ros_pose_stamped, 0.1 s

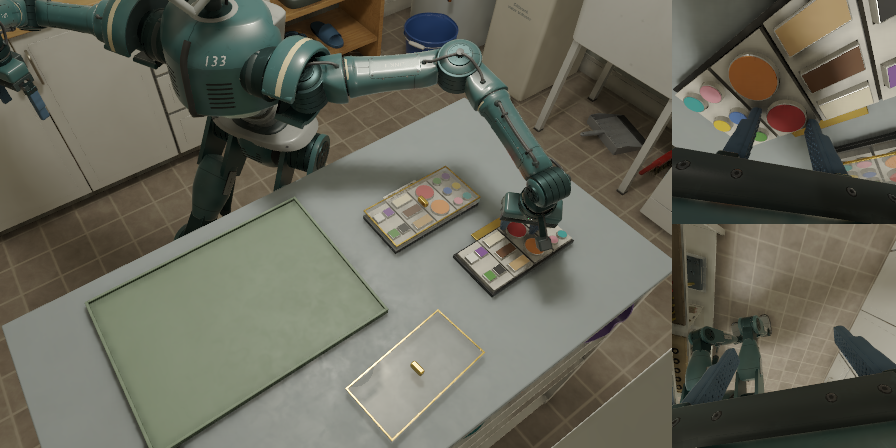R 310 -367 170, 0 0 -100, 0 -100 0, 110. L 7 729 36, -29 -8 -95, 29 -96 0, 51. Base. Camera 812 702 958, -54 -28 -79, -47 88 0
right_pose: {position: {x: 0.3103, y: -0.3670, z: 0.1696}, orientation: {x: -1.000, y: 0.000, z: 0.000, w: 0.000}}
right_gripper: {position: 0.1100}
left_pose: {position: {x: 0.0065, y: 0.7292, z: 0.0364}, orientation: {x: 0.978, y: 0.144, z: -0.150, w: 0.020}}
left_gripper: {position: 0.0513}
base: {forward: 0.0000, left: 0.0000, turn_left: 0.000}

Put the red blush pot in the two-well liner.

right_pose: {position: {x: 0.3104, y: -0.3666, z: 0.1700}, orientation: {x: -1.000, y: 0.000, z: 0.000, w: 0.000}}
left_pose: {position: {x: 0.0068, y: 0.7283, z: 0.0339}, orientation: {x: 0.978, y: 0.143, z: -0.151, w: 0.021}}
left_gripper: {position: 0.0576}
base: {forward: -0.0001, left: -0.0001, turn_left: 0.000}
